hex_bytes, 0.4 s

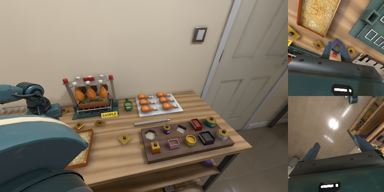R 499 194 -65, 0 100 0, -83 0 56, 110. L -416 428 356, -1 100 3, -89 1 -46, 29. Base. Head 34 34. Camera 525, 0 57 82, 100 0 0

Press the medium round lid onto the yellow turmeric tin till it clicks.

800800800800800800000590B5784B7FB84259BB69800800800800800
